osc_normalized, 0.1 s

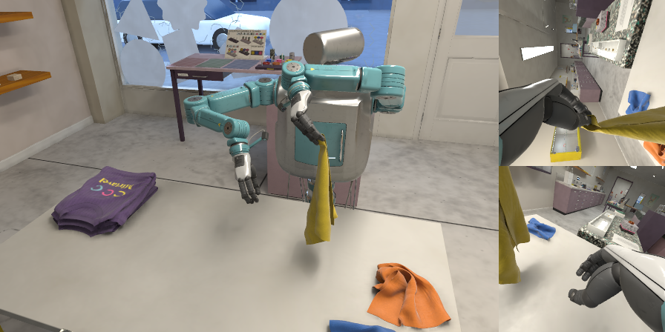R 559 -131 993, -2 37 -93, 100 8 1, 29, tips 16 26 124, 21 70 125, 4 71 125. L 579 55 1217, 26 66 -70, -96 13 -23, 0, tips 15 -42 125, 21 -50 125, 4 -46 125. Base. Camera 1457 180 1618, -82 -30 -48, -32 95 -4

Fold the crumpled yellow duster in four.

[0.007, 0.050, -0.009, 0.085, 0.008, -0.029, 0.34, -0.001, -0.017, 0.002, 0.000, 0.000, 0.000, 0.000, 0.000, 0.000, 0.000, 0.000, 0.000, 0.000, 0.000, 0.000, 1.00, 0.000, 0.000, 0.000, 0.000, 0.000, 0.000, 0.000, 0.000, 0.000, 0.000, 0.000, 0.000]
